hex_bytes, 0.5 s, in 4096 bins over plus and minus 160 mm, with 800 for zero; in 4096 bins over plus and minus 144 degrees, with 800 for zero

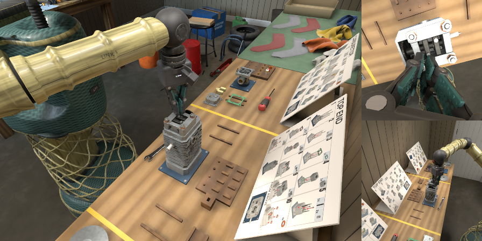R -29 419 542, 0 100 0, -92 0 -40, 6. Base. Camera 655, -3 66 75, 100 4 0

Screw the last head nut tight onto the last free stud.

8018018047FE7FFB36FFE800800800
